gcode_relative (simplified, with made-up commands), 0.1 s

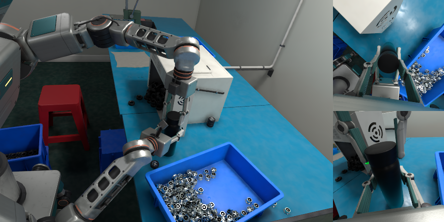R 726 75 874, 61 74 -29, 77 -64 0, 60. L 719 66 952, -1 0 -100, 68 -73 0, 57. Camera 514 -601 1491, 20 78 -60, 98 -15 13

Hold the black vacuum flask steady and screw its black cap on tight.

T1 G91 G1 X0.4 Y0.0 Z0.0 A0.0 B0.0 C0.0 S51.4
T2 G91 G1 X0.0 Y0.2 Z0.4 A0.0 B0.0 C0.0 S47.7
